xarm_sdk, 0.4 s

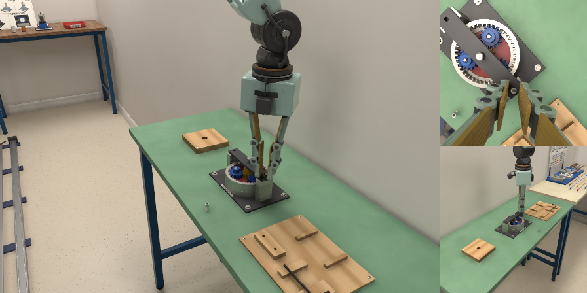R 805 -305 101, 0 0 -100, 52 -85 0, 18. Base. Camera 256 -854 575, 52 71 -47, 80 -59 0
arm.set_servo_cartesian([805.0, -304.6, 101.0, 180.0, 0.1, 31.6])
arm.set_gripper_position(87)
base.move(0.0, 0.0, 0.0)

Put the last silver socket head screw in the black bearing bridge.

arm.set_servo_cartesian([777.4, -294.8, 115.2, 179.6, 0.1, 41.8])
base.move(-0.1, 0.0, 0.0)
